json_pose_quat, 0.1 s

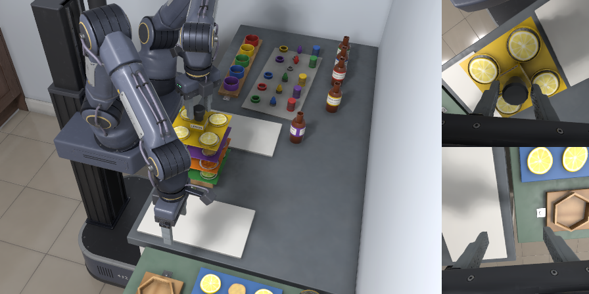R 368 -473 980, 0 0 -100, 0 -100 0, 80. L 329 -172 1087, 0 0 -100, 59 80 0, 45. Camera 642 -1069 1876, -19 69 -70, 96 28 2
{"right": {"position": [0.368, -0.473, 0.980], "rotation": [0.002, 1.000, -0.002, -0.001], "gripper": 0.080}, "left": {"position": [0.329, -0.172, 1.087], "rotation": [0.002, -0.313, -0.950, 0.000], "gripper": 0.045}}

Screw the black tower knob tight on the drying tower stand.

{"right": {"position": [0.368, -0.472, 0.980]}, "left": {"position": [0.330, -0.172, 1.087], "rotation": [0.003, -0.087, -0.996, 0.000]}}
